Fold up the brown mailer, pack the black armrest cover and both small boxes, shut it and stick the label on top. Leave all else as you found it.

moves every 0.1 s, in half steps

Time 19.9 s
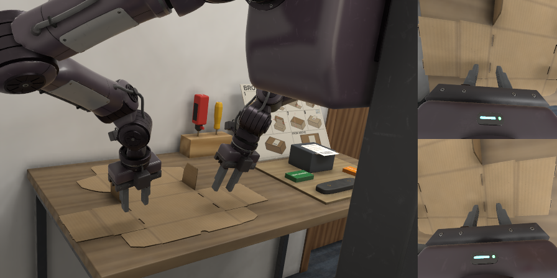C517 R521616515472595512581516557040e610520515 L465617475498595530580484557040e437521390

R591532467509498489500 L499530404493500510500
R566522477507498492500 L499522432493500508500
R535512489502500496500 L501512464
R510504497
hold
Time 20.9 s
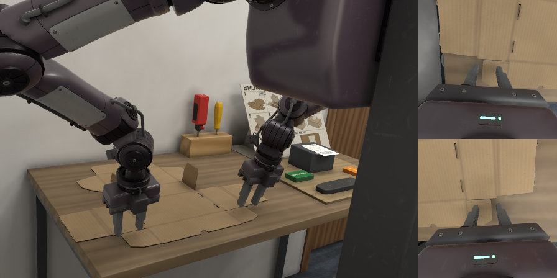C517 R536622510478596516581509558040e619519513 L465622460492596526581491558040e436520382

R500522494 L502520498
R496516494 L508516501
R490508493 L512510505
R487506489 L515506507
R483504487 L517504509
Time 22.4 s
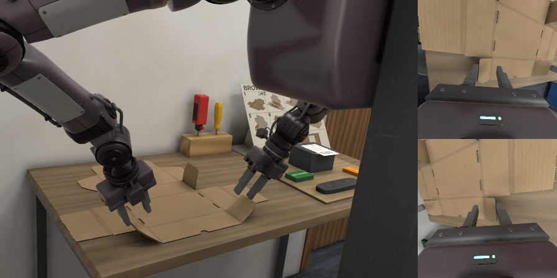C517 R531613506451587498575543551041e630513511 L470613463518587545574457552042e434513371

R433490453489498515500 L569490545509502485500
R500504506500500500500 L496504502500500500500
hold
hold
hold
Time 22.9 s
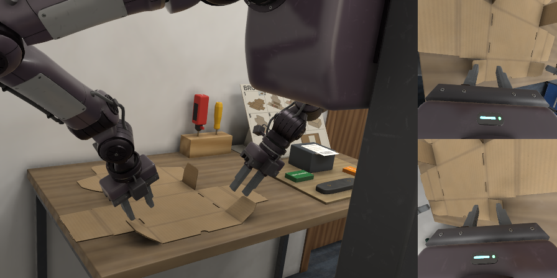C517 R528611506451587498574544551040e630514511 L471612465519587546573456553040e434514371

L505494492
R507496492500500500500
R518498503498500502500 L489498487502502498500
R537500515496498506500 L472498472502502494500
R537514513 L474512474502502496500
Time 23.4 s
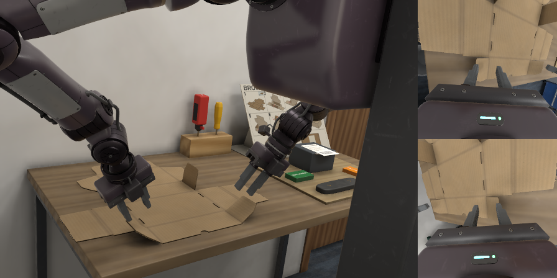C517 R533611507449586496573546551040e633511509 L468611462521586547572454551040e434511367

R518532503498500502500 L491532487502502498500
R495534492 L510532503
R475518482 L523518514
R471496480e477510508 L529498520
R477480482 L527480516
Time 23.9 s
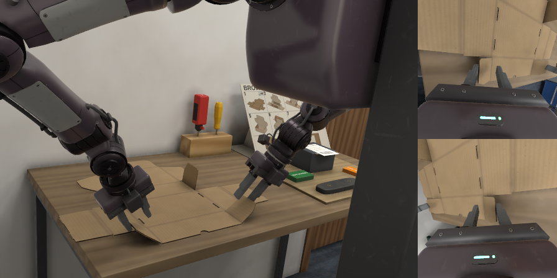C517 R532617505448585495572547550040e630514510 L470617462523585547572453550040e435515370

R479474482 L525472514
R479478482 L525476512
R473482480500500502500 L527484516502500498500e499504518
R468488477498500506500 L532490523504500494500
R462498473496500506500 L538498527
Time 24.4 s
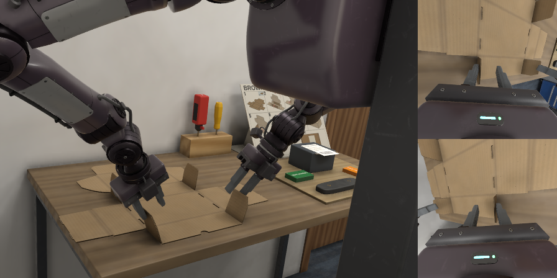C517 R524611500446584494572549550040e628516510 L478611468524584549572451550040e435516373

R458508471 L544508527
R458520469 L546520528
R462530471 L540530525
R474538478 L531536518
R483538485e470524498 L519538512
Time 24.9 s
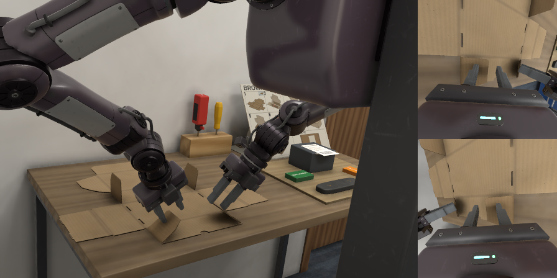C517 R513617492446584493571550549040e618524510 L488617475524584549571450549040e439525381

R493528491 L512528505
R498512496 L506512500
R500480498502500498500 L504480498498500500500e494488506
R500444498504500494500 L504444498496500504500e484474503
R498434504505500492500 L498436498495500508500
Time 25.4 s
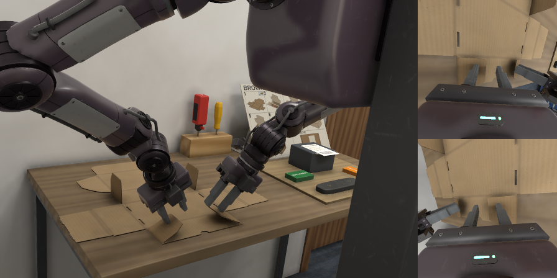C517 R512617491447585494572549550040e617524511 L490617476524584548572451550040e439524383

R499450508507500492500 L499454492495500508460
R488466531509500489500 L498472474489502509500
R471476560512500481540 L496484448479504514500
R451498568516500471540 L492498425473504518500
R437522557519500463540e353512513 L489512411469504518500
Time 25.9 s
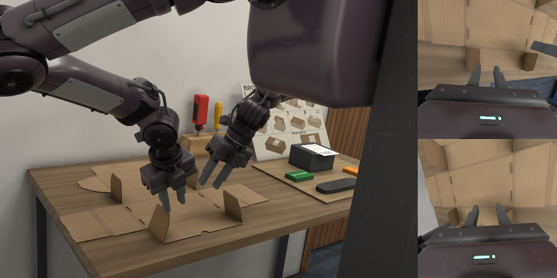C517 R506608503461592504578531554040e605522515 L489608466514593534578468554021e436520382

R431542535521498460540e330514493 L491526415471504516500
R434554517521498460540e326516466 L493538433477504512500
R454554502516500469540 L498550452481504507500
R476546498509500483540 L498556474
R496532500504500494529 L500528498
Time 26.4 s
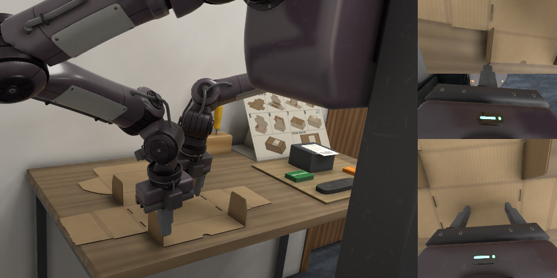C517 R491621508490598518582498557080e568526508 L486618452506598517581485556000e438523384

L504510500
hold
hold
hold
hold
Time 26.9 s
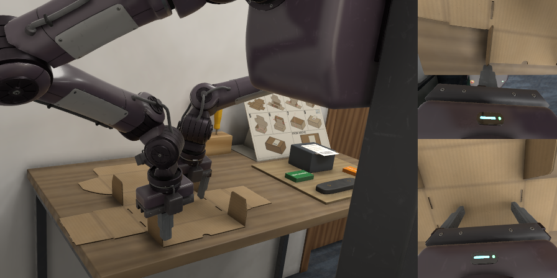C517 R492623508490598519582498557108e568527508 L487619452506598517581486556000e438523384

hold
hold
hold
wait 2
R504500500 L504500500
hold
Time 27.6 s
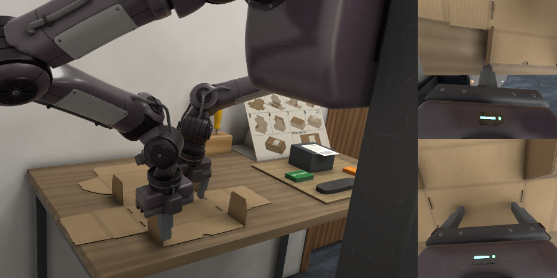C517 R492623508490598519582498557108e568527508 L487619452506598517581486556000e438523384

hold
R504500498 L502498500
R507502487
R512506477500502500500
R509514483
R505518492
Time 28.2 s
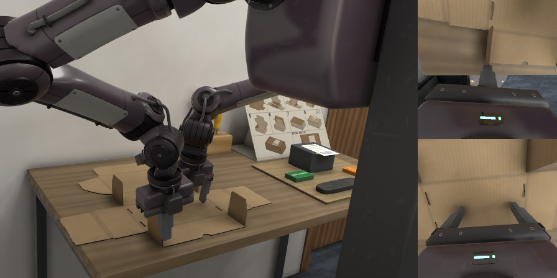C517 R493625505490598519583498556108e569528507 L487619452506598517581486556000e438523384

R502518498 L500502498
R504524500 L496504498500502502500
R504524500500500496500 L492498501e495494508
R504524500 L491486507498500498500
L489472515496500498500
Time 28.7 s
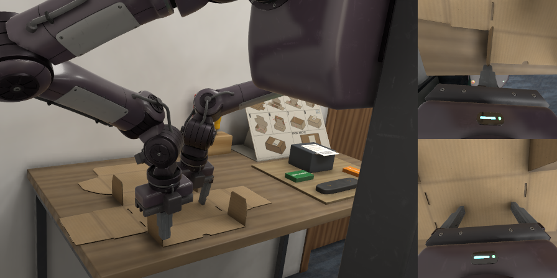C517 R493625505488598518583500556107e569528507 L486618452506599516582486556000e437522385

L482462525496500498500
L475458538494500496500
L468460548494500496500
L461468559494500498500
L457480563494500498500
